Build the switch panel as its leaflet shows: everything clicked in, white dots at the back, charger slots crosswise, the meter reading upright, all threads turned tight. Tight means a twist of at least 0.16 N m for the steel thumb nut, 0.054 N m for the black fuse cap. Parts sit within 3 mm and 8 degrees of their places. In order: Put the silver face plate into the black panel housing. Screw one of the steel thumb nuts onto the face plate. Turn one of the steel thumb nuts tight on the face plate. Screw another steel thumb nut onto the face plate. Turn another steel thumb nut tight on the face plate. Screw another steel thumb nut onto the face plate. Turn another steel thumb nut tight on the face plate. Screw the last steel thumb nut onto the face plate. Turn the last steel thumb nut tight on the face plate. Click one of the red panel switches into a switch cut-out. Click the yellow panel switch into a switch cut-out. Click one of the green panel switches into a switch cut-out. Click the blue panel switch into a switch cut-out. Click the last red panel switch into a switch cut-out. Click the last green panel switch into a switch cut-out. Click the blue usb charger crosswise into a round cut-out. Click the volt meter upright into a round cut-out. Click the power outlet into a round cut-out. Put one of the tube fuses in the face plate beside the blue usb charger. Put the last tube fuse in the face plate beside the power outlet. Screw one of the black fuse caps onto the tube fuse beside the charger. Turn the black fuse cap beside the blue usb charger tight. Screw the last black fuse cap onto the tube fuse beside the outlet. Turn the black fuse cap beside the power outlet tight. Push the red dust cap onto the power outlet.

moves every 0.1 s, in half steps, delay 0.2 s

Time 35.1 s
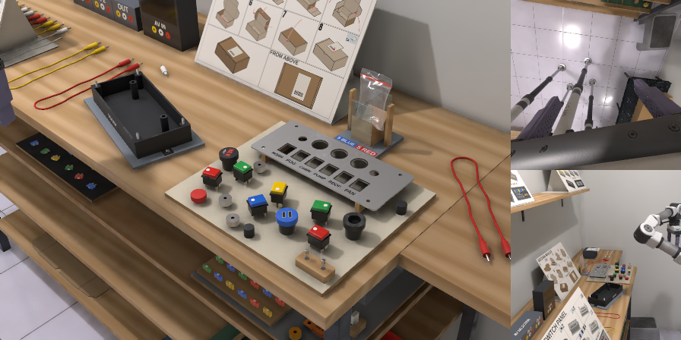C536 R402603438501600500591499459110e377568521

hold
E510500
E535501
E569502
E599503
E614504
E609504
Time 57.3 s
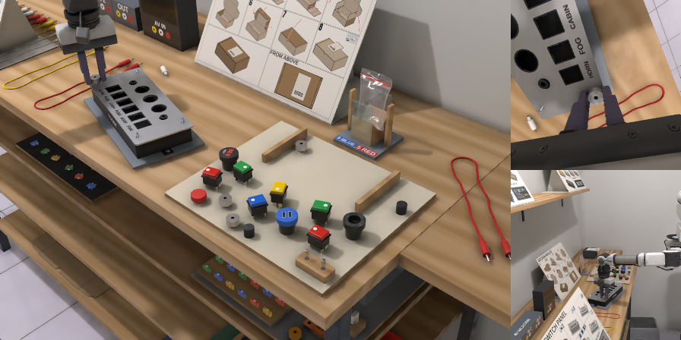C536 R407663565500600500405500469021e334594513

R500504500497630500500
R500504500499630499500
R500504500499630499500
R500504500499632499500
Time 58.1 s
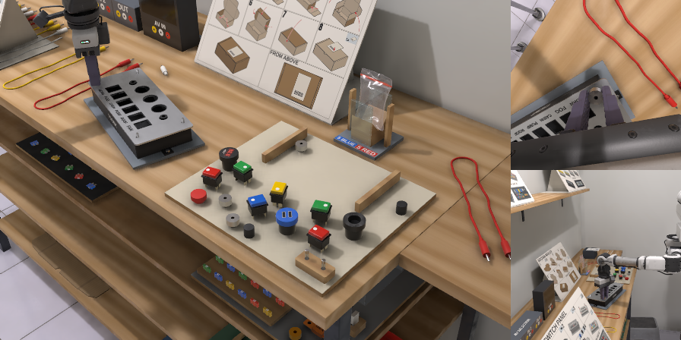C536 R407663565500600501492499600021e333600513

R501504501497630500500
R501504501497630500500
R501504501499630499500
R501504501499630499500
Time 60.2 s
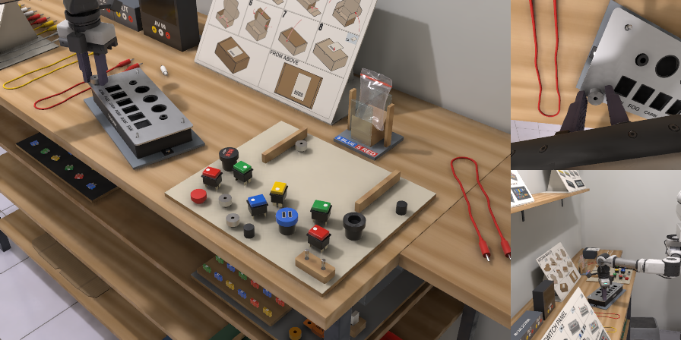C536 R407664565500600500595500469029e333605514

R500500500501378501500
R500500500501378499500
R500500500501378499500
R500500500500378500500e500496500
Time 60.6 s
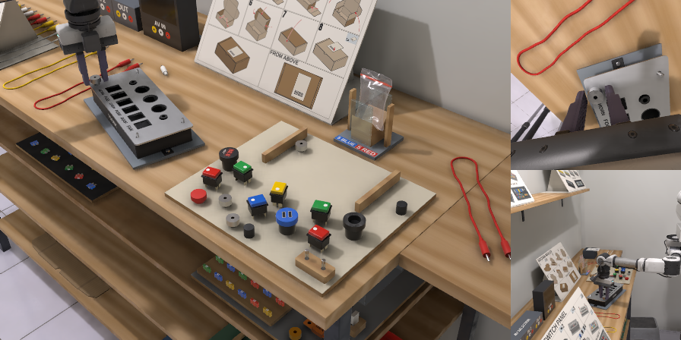C536 R407663565500600500586500551029e334603514

R500500500501378501500
R500500500501378501500
R500500500501378501500
R500500500500378500500
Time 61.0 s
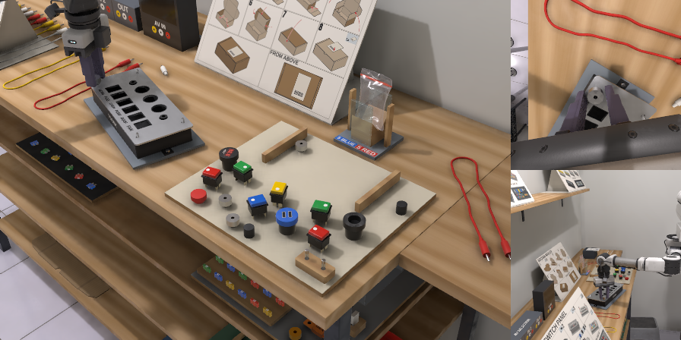C536 R407663565500600500519500598029e333602514

R500500500501380499500
R499500501503378500500
R499500499501378501500e501490499
R501500499500378500500
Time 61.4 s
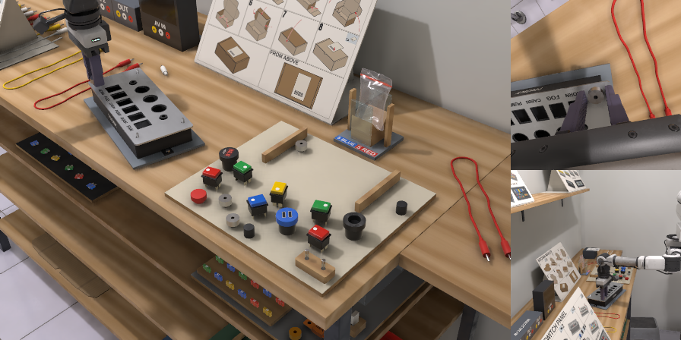C536 R407663565500600500439500579029e334599514

R500500500500378500500
R499498501501378501500
R500498500501378501500
R500500500501378501500
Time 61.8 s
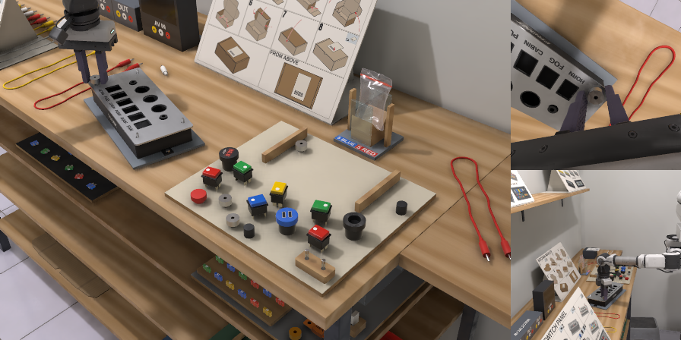C536 R407663565500600500400500507029e334596513

R500500500501378499500e501488499
R500500500501380499500
R500500500500378500500
R500500500501378501500
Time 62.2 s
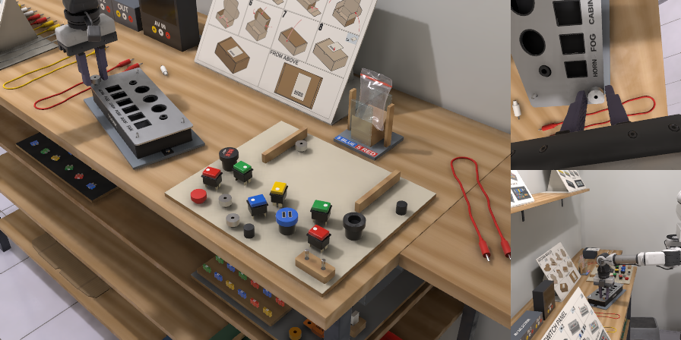C536 R407663565500600500429500430029e335593513

R500500500501386501500
R500500500500426500500
R500500500500468500500
hold
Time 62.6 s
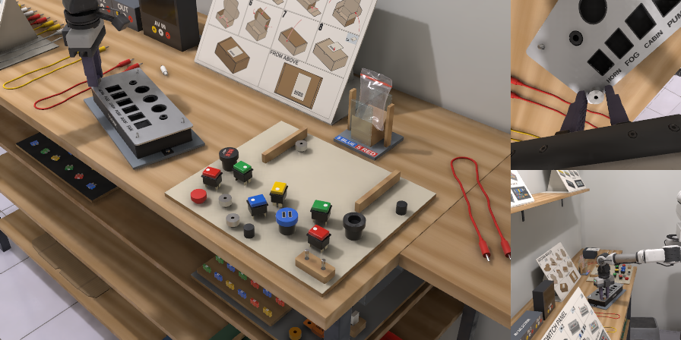C536 R407663565500600500501500400029e336588512

hold
R500500500500502500472
hold
hold
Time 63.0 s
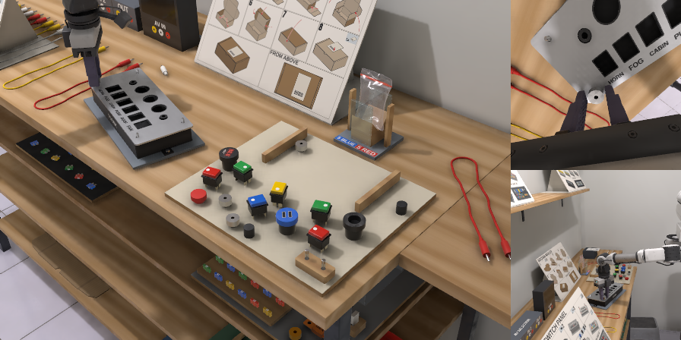C536 R407663565500600500507500400029e336587512

hold
hold
hold
R500500500500508500500
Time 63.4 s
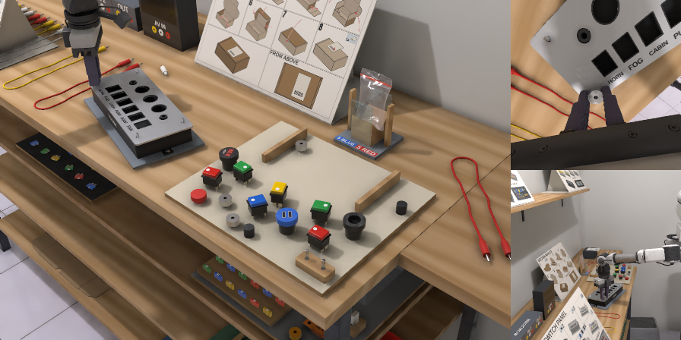C536 R407663565500600500507500400021e336588512

R500500500500548500500
R500500500499592499500e494524503
R500500500499618499500
R500500500499624499500
R500500500497624500500
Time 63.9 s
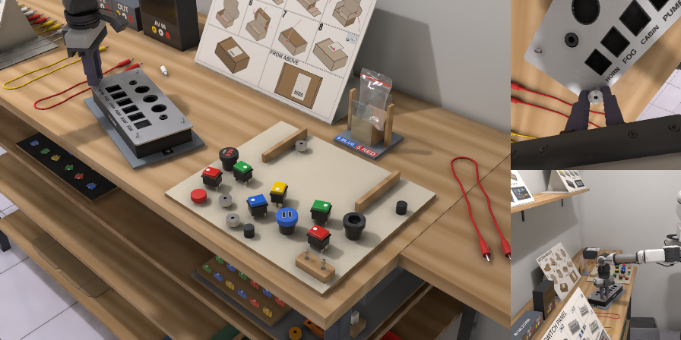C536 R407663565500600500476500403021e336589513

R500500500497624500500
R500500500497626500500
R500500500500626500500
R500500500499624499500
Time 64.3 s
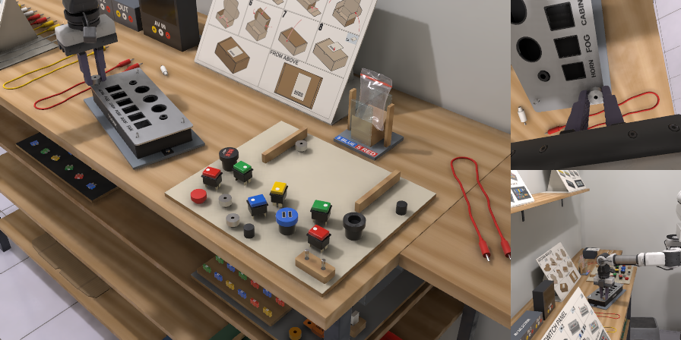C536 R407663565500600500411500455021e335594513

R500500500497624500500
R500500500499626499500
R500500500499626499500
R500500500499624499500
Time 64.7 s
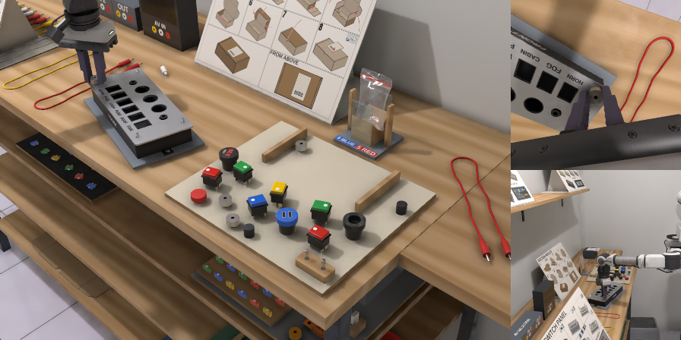C536 R407663565500600500408500539021e334597513

R500500500499624499500
R500500500499624499500
R500500500497626500500
R500500500497626500500
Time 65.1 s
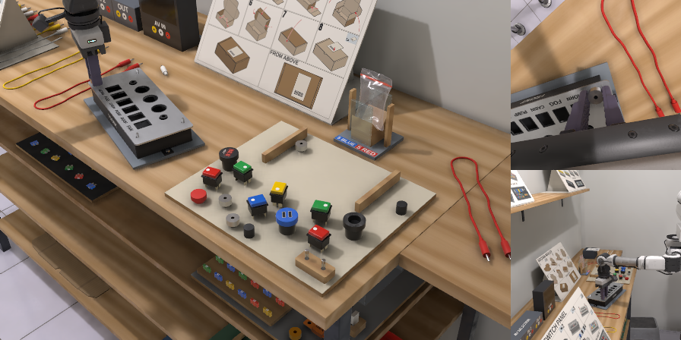C536 R407663565500600500470500595021e333600514

R500500500497626500500
R500500500499624499500
R500500500497624500500
R500500500497624500500
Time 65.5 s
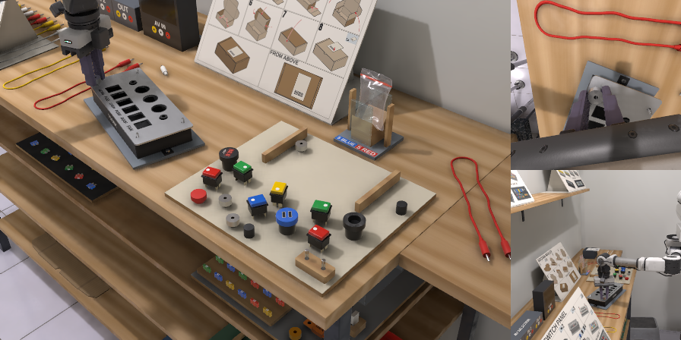C536 R407663565500600500553500585021e333602514

R500500500499626499500
R500500500499626499500
R500500500499624499500
R500500500500624500500
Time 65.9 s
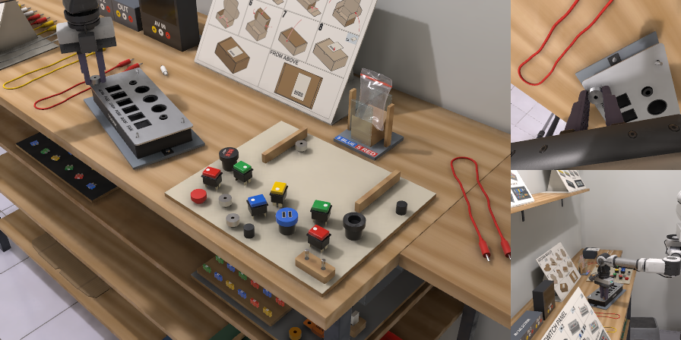C536 R407663565500600500599500514021e333604514

R500500500500618500500
R500500500500578500500
hold
hold
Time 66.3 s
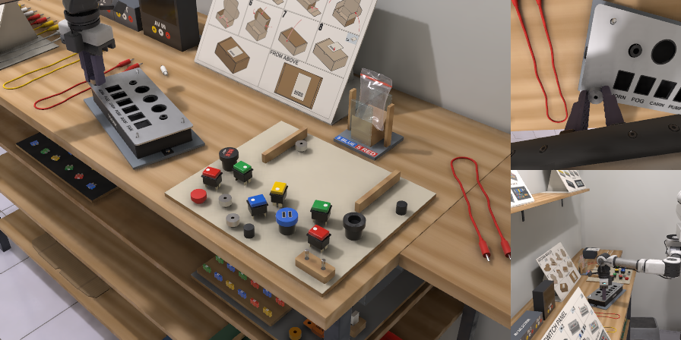C536 R407663565500600500576500435021e333605514

hold
R500500500500500500510
R500500500500500500508
hold
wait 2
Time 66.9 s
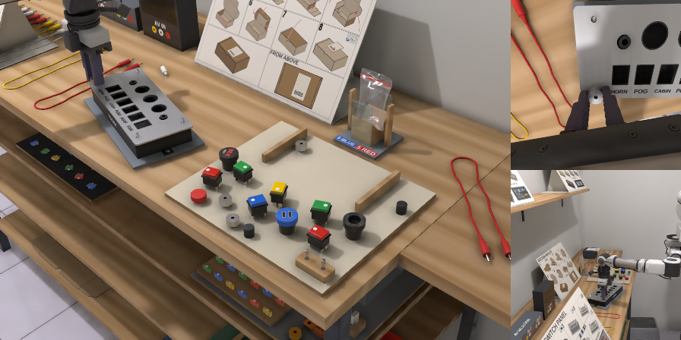C536 R407663565500600500566500425021e333605514

hold
R500500500500476500500
R500500500500430500500e501504501
R500500500500394500500
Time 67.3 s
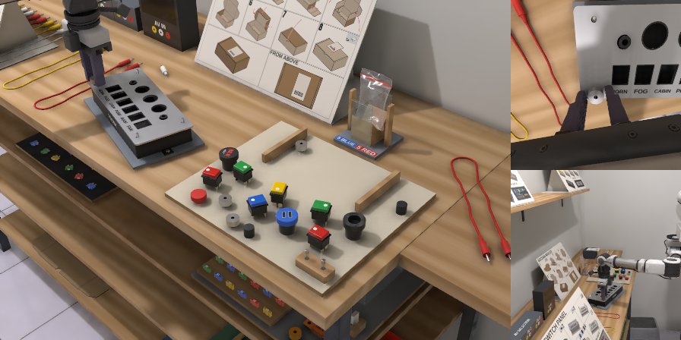C536 R407663565500600500567500426029e333605514

R500500500500380500500
R500500500500378500500
R500500500501378501500
R500500500501378501500
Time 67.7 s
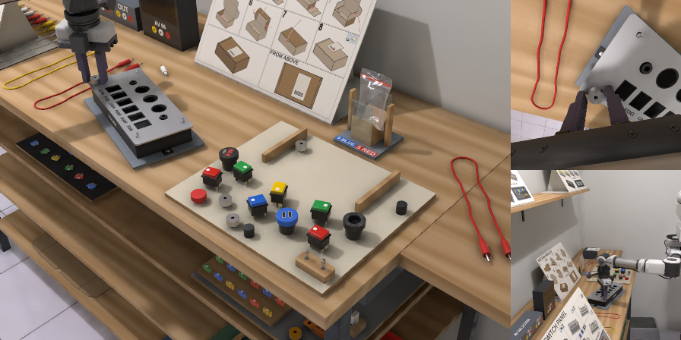C536 R407663565500600500599500488029e333605514

R500500500500378500500
R500500500500378500500
R500500500501378501500e499496499
R500500500501378501500
